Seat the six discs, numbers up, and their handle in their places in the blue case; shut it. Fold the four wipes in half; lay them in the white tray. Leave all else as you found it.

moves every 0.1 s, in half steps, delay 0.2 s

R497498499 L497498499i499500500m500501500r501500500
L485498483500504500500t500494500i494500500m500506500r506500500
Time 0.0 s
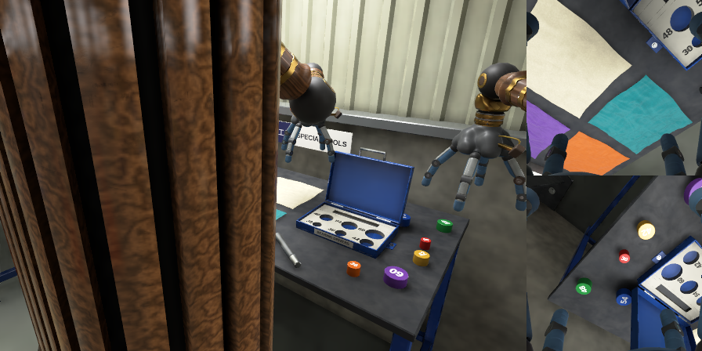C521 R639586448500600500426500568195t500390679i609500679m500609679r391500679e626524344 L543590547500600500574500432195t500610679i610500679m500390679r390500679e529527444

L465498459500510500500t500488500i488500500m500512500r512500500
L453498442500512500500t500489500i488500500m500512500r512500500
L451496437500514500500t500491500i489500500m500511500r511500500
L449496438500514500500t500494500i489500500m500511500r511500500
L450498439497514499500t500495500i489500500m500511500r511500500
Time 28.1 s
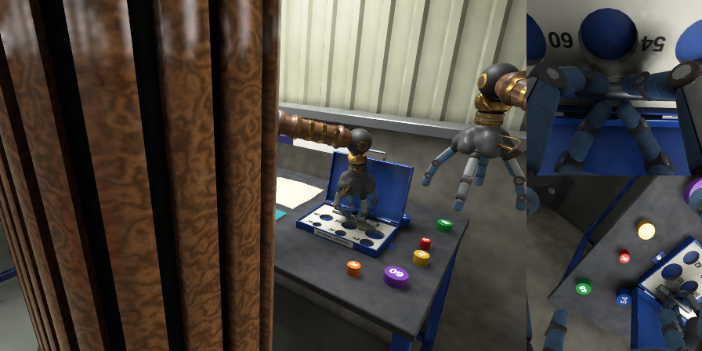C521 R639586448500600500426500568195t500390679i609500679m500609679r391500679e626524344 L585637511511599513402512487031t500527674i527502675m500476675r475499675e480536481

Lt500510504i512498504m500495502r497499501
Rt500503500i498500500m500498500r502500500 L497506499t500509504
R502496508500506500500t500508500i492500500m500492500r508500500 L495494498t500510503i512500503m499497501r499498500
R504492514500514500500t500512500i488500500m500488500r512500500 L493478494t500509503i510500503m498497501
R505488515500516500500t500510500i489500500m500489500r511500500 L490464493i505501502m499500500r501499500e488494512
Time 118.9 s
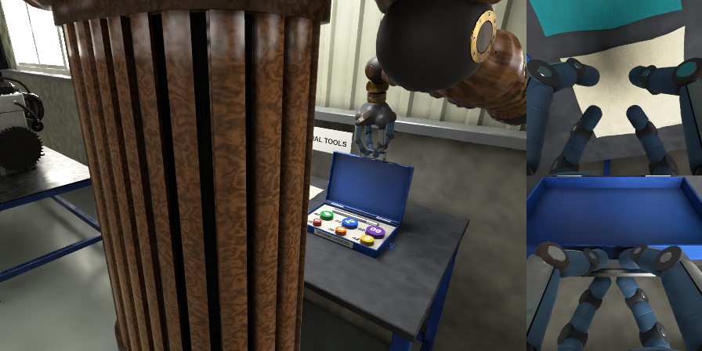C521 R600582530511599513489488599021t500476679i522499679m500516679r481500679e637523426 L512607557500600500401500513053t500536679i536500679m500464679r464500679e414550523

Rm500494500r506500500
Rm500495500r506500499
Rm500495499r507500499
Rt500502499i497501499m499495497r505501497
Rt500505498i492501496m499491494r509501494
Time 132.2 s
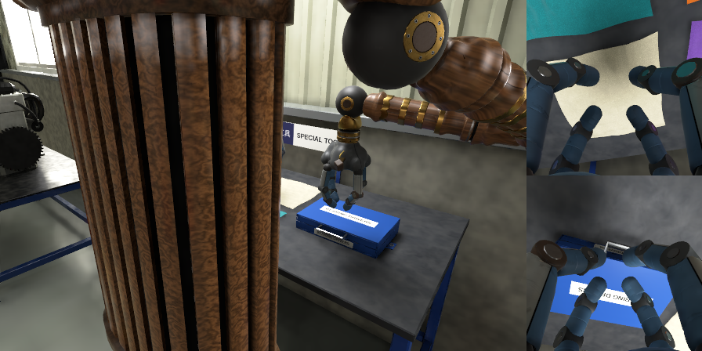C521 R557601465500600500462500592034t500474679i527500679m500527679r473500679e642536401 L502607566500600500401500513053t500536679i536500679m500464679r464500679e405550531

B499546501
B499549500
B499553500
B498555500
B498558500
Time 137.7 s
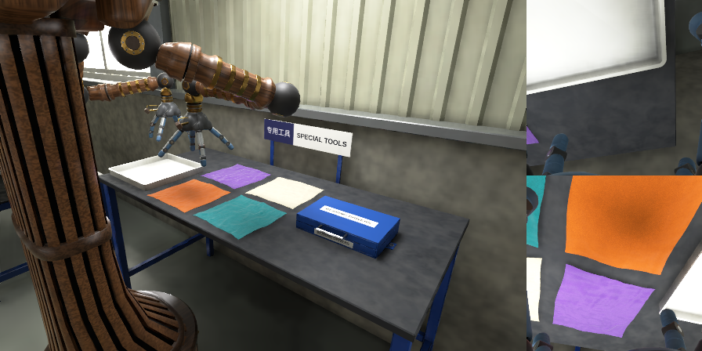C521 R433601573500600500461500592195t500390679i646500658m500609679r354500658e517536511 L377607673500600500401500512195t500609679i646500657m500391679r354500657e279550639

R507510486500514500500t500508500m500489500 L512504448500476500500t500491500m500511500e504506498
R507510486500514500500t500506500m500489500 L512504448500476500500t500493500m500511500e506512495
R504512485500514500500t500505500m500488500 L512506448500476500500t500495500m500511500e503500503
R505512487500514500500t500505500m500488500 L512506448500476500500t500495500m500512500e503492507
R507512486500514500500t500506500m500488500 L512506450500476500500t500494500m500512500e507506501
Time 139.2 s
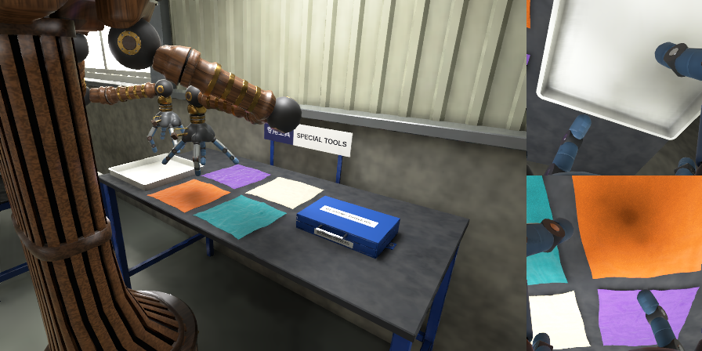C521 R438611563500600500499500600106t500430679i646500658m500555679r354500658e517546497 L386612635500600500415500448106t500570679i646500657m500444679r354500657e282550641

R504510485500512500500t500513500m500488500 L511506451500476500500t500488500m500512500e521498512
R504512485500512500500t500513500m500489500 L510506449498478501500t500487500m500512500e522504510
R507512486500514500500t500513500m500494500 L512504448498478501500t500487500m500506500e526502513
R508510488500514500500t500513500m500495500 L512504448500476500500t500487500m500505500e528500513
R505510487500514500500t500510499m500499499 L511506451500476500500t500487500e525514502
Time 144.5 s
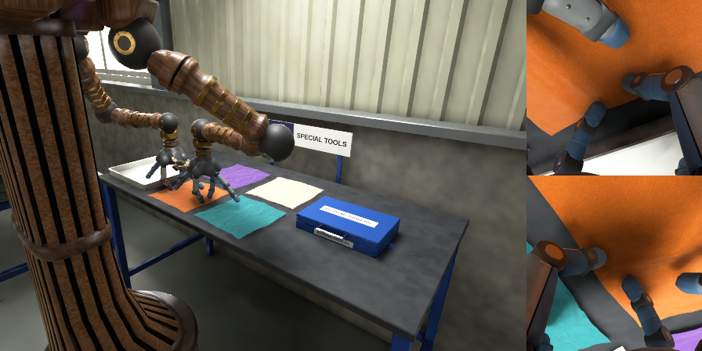C521 R443641554500600500539500592032t500475679i646500658m500526680r354500658e510562475 L402641585500600501461501408033t500525679i644500660m500472680r354500658e313570638

Rt500505500m500495500 Lt500494499
Rt500505500m500495500 Lt500494500
Rt500505500m500495500 Lt500495500
Rt500506500m500494500 Lt500495500
Rt500506500m500494500 Lt500494500
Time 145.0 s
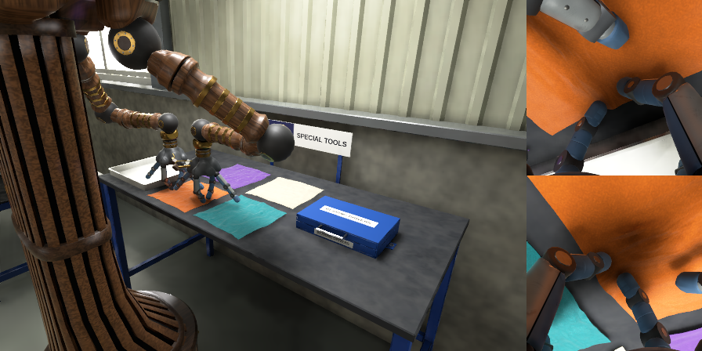C521 R443641554500600500539500592016t500482679i646500658m500518679r354500658e510562475 L402641585500600501461500408023t500517679i644500660m500474679r354500658e313570638

Rt500506499m500493499 Lt500494500
Rt500506499m500493499 Lt500494500
Rt500506500m500492501 Lt500493499
Rm500491500 Lt500494500m500501500
Rt500508496m500488494r501500501 Lt500490494i500500499m500515493r503500502
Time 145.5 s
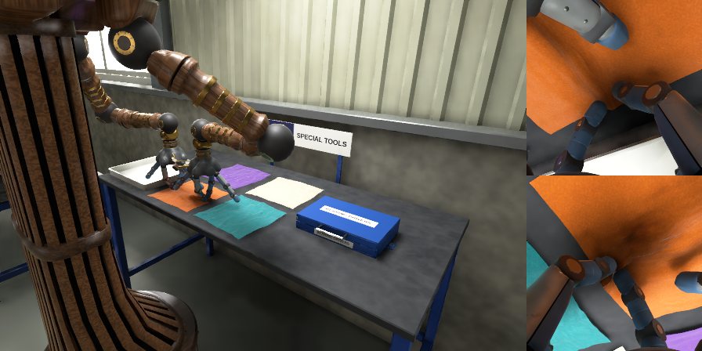C521 R443641554500600500539500592002t500490679i646500658m500511680r354500658e510562475 L402641585500600500461500408016t500509680i644500660m500474679r354500658e313570638

R499506498t500520488i494500505m500472484r506500505 Lt500481486i497500503m500529484r506500505
Rt500530480i493500506m500458471r507500506 Lt500476481i494500505m500536476r508500506
Rt500532478i492500506m500454467r508500506 Lt500480485i493500506m500530480r508500506
Ri492500506r508500506 Lt500480485i492500506r508500506
Ri492500506r508500506 Li493500505r508500505
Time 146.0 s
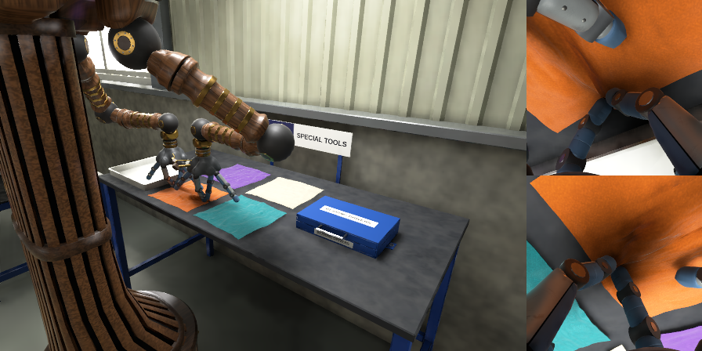C521 R443641554500600500539500592000t500489681i642500661m500508682r358500661e510562475 L402641585500600500461500408000t500500676i640500663m500482675r359500662e313570638

Ri492500505r508500505 Li496500503r508500505
Ri492500505r508500505 Li499500501r508500505
Ri492500505r508500505 Lr508500505
Ri492500505r508500505 Lr508500505
Ri491500505r509500505 Lr509500504
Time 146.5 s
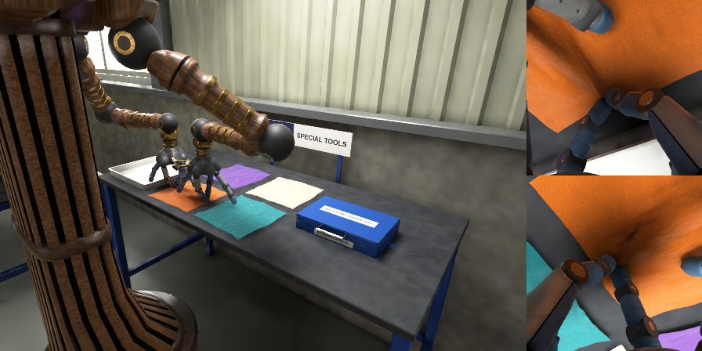C521 R443641554500600501539499592000t500489682i629500670m500507682r371500670e510562475 L402641585500600500461500408000t500500676i629500671m500483676r371500670e313570638

Ri493500504 Lr508500504
Ri495500502r505500502 Li499500500
Ri496500501r504500501
Rr503500501 Li498500501
Ri498500501 Li495500503
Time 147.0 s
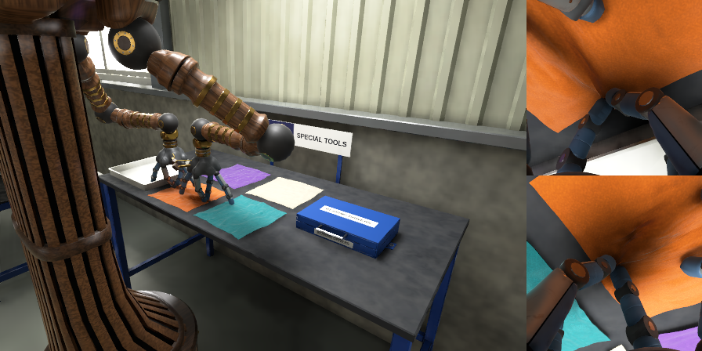C521 R443641554500600501539499592000t500489682i619500676m500507682r381500676e510562475 L402641585500600500461500408000t500500676i629500671m500483676r383500676e313570638

Li494500503
hold
Li497500502
Li496500502
hold
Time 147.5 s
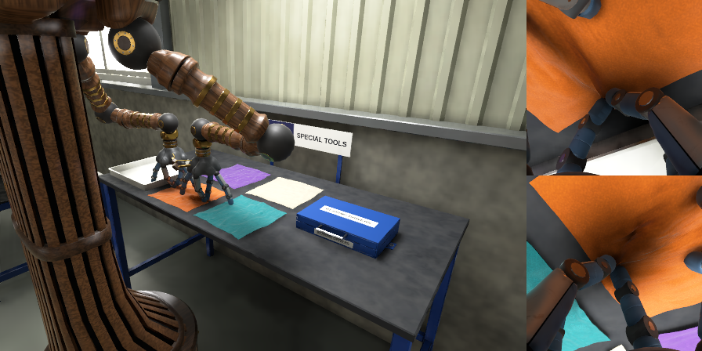C521 R443641554500600501539499592000t500489682i615500677m500507682r384500677e510562475 L402641585500600500461500408000t500500676i622500674m500483676r384500677e313570638

Li499500500
Li499500500
Li498500501
Li497500501
Li497500501
hold
R498502496 L499496498
R498498496 L499494498
R498494496 L499492498
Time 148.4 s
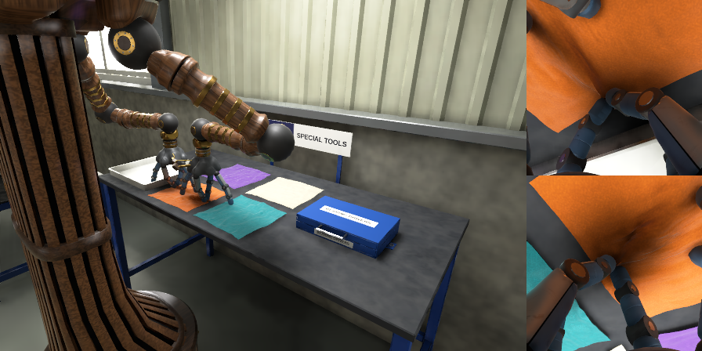C521 R443641554500600501539499592000t500489682i615500677m500507682r384500677e510562475 L402641585500600500461500408000t500500676i615500677m500483676r384500677e313570638

R498492496 L499490498
R499490498 L499488498
R499490498 L499490498
R500490500 L499490498e503492507
R500490500 L500490500
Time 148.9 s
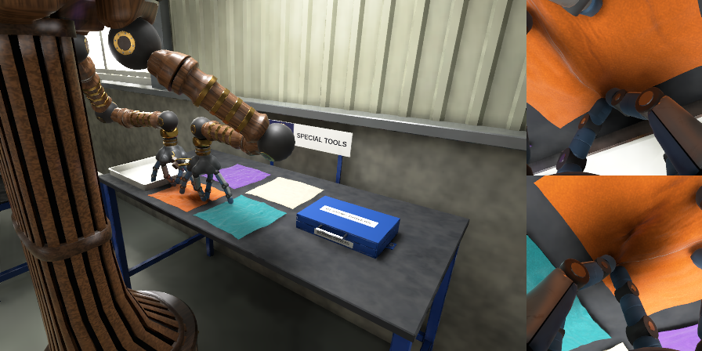C521 R443639554500600500539500592000t500489682i615500677m500507682r384500677e510561475 L402639585500600500461500408000t500500676i615500677m500483676r384500677e313569638

R497486499 L498488501
R497482499 L497482499
R499478498 L499478498
R499476498e508488507 L499476498
R499476498 L499476498
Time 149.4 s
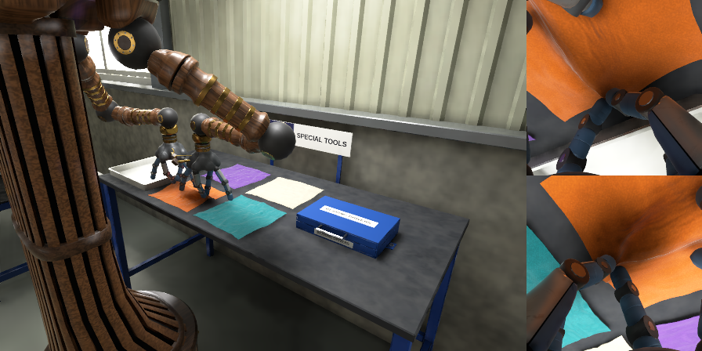C521 R443636554500600500539500592000t500489682i615500677m500507682r384500677e511560475 L402636585500600500462500408000t500500676i615500677m500483676r384500677e314568639

R500478500 L499476498
R499482498 L497482499
hold
hold
hold
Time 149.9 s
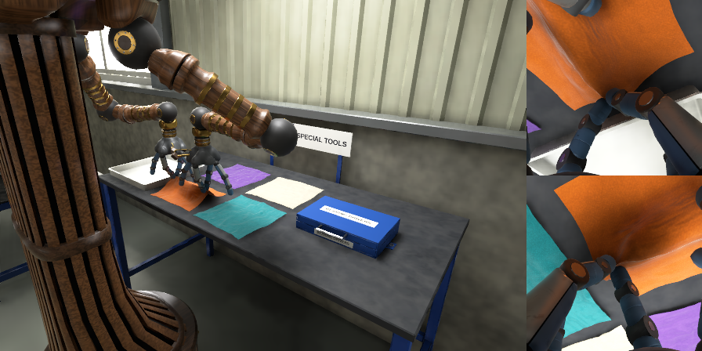C521 R443630554500600500539500592000t500489682i615500677m500507682r384500677e512558476 L402630585500600500461500408000t500500676i615500677m500483676r384500677e315567640

R499512498 L499514498
R499526498 L499528498
R499530498 L499534498
R500528500 L499532498
R500522500 L499524498
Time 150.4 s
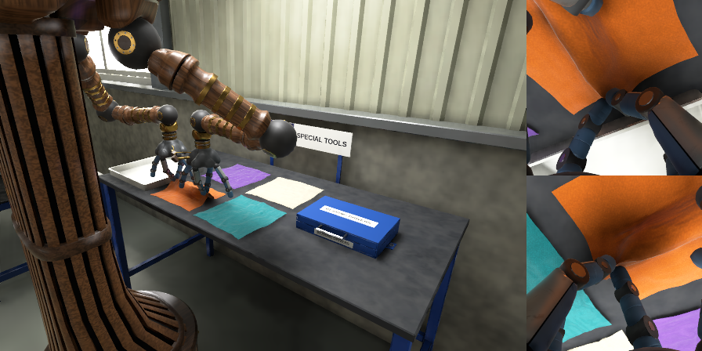C521 R443633554500600500539500592000t500489682i615500677m500507682r384500677e512559476 L402633585500600500461500408000t500500676i615500677m500483676r384500677e314568640

R499516498 L497516499
R499514498 L497514499
R497512499 L499514498
R497506499
hold
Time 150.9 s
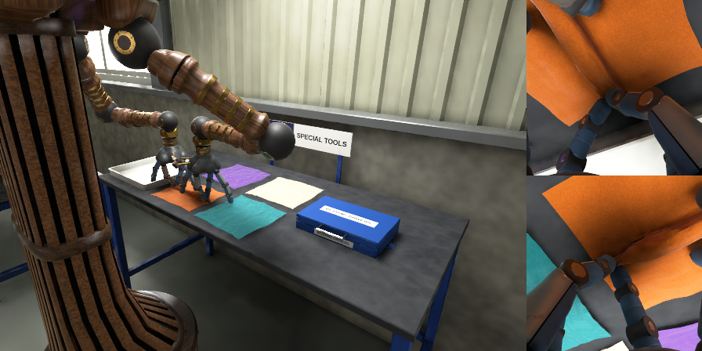C521 R443639554500600500539500592000t500489682i615500677m500507682r384500677e511561475 L402640585500600500461500408000t500500676i615500677m500483676r384500677e313569638

R499502498
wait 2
Lt500486489i504500498m500525484r497500498
Lt500505498i515500492m500509494r484500492
Lt500525503i522500487m500491501r483500490
Lt500525503m500485504r479500487
Lt500523502i515500489m500481506r484500488
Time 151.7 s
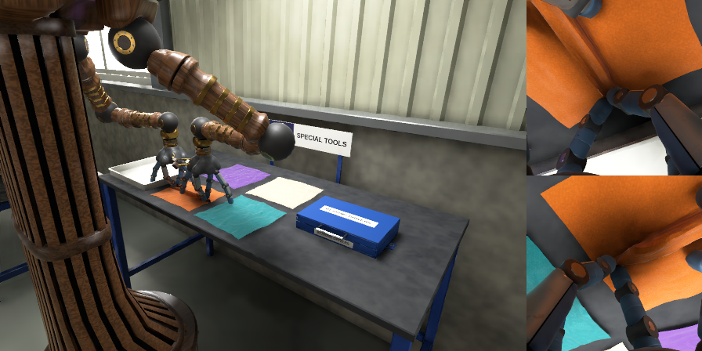C521 R443639554500600500539500592000t500489682i615500677m500507682r384500677e510561475 L402640585500600500461500408000t500504675i624500673m500485674r375500673e313569638

Lt500513501i511500492m500490503r487500490
Lt500506501i508500494
Li504500497r495500496
Li501500499r498500498
hold
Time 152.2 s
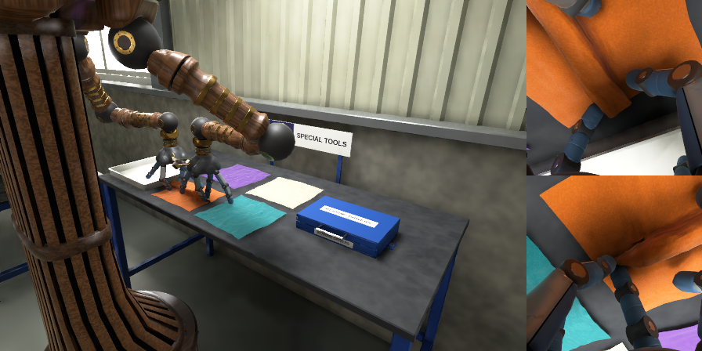C521 R443639554500600500539500592000t500489682i615500677m500507682r384500677e510561475 L402640585500600500461500408044t500532679i645500658m500468679r356500659e313569638

hold
Li502500498r497500497
L499496498r497500497
L499492498
L499490498
L498488501
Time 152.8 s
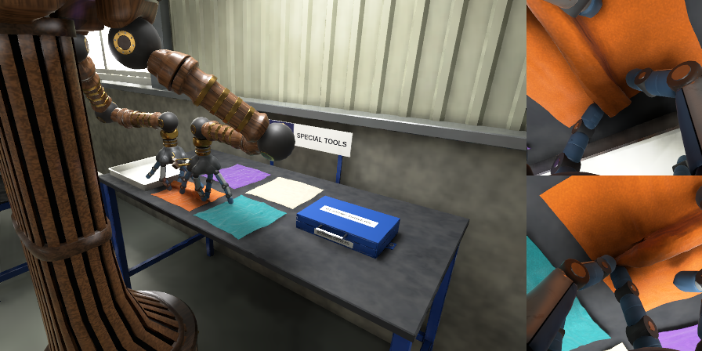C521 R443639554500600500539500592000t500489682i615500677m500507682r384500677e510561475 L402640585500600500461500408044t500532679i644500659m500468679r356500660e313569638

L498488501r496500496
L499488498
L499492498
hold
hold
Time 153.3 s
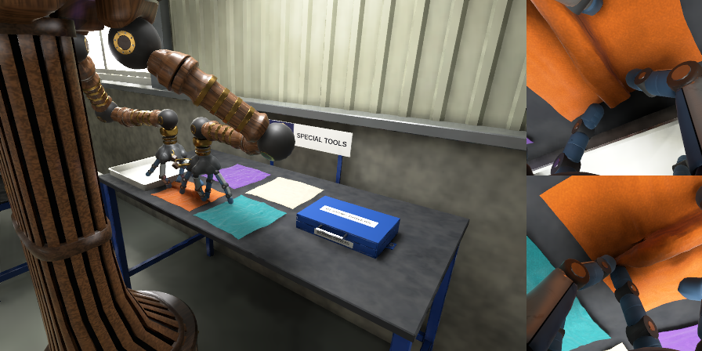C521 R443639554500600500539500592000t500489682i615500677m500507682r384500677e510561475 L402637585500600500461500408044t500532679i644500659m500468679r357500660e313569639

L501504497
L501510497
L500514496
L502514495
L501510497
L499508498
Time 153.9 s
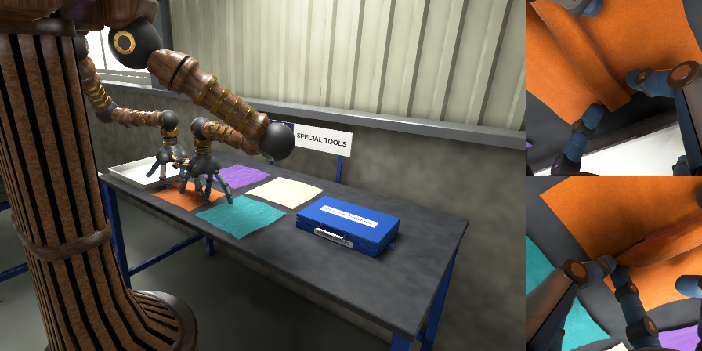C521 R443639554500600500539500592000t500489682i615500677m500507682r384500677e510561475 L402639585500600500461500408044t500532679i644500659m500468679r357500660e314569638

L499506498
L499506498
hold
hold
Lt500503500m500497501
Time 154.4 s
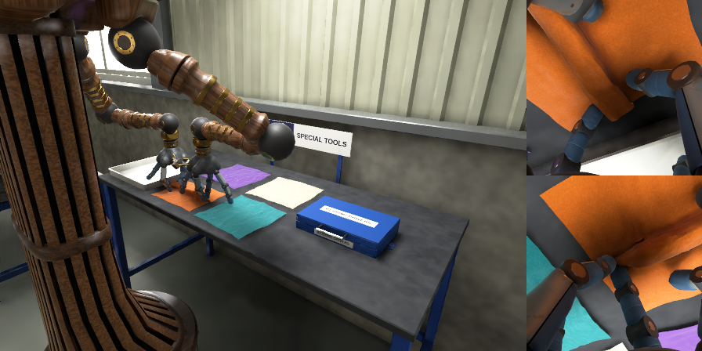C521 R443639554500600500539500592000t500489682i615500677m500507682r384500677e510561475 L403641585500600500461500408044t500532679i644500659m500468678r357500660e314570638

Lt500510500m500490501
Lt500518499m500482500
Lt500524499m500474500
Lt500527498m500469499
Lt500514500m500472499
Lt500502501m499479499
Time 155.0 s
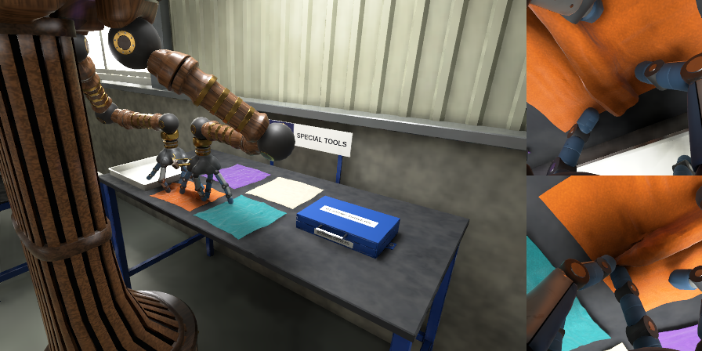C521 R443639554500600500539500592000t500489682i615500677m500507682r384500677e510561475 L403642584500600500461500408074t500549678i644500659m500456678r357500660e314570638

Lt500499501i502500498m499496500r498500498
Lt500489499i499500501m500524498r501500500
Lt500479495i495500504m500542492r504500503
Lt500475493i492500507m500543488r506500505
Lt500480494i491500507m500530491r506500504
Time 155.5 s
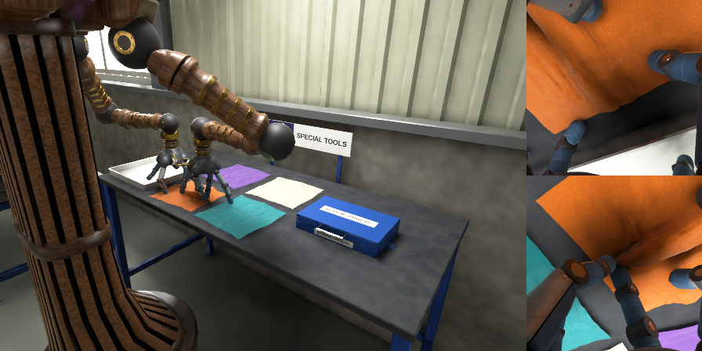C521 R443639554500600500539500592000t500489682i615500677m500507682r384500677e510561475 L403642585500600500461500408111t500562678i644500659m500431677r357500660e314570638

Lt500491499i492500506m500510500r505500504
Lt500500503i492500506m500496506r505500503
Lt500503504i492500505m500492507r507500504
Lt500503503i495500503m500493505
Lt500509503i512500491m500481506r487500490
